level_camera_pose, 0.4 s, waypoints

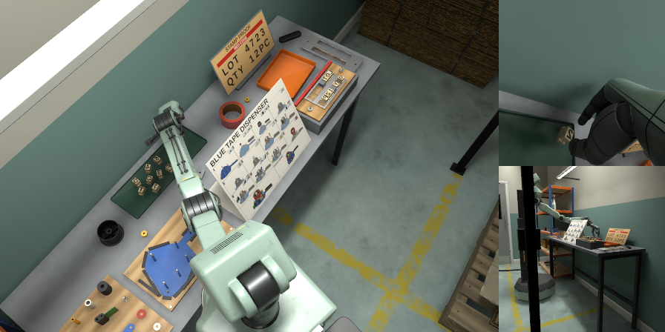R -299 1387 972, 26 95 16, -41 -4 91, 15, tips 19 33 148, 21 80 150, 8 53 90, -13 48 79. Base. Camera 2296, -2 87 50, 100 2 0
R425847493526595516459496591015t500500500i500500500m500500500r500500500 B500500500

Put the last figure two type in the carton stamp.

R425852493527595517458496591015t500501500i500499500
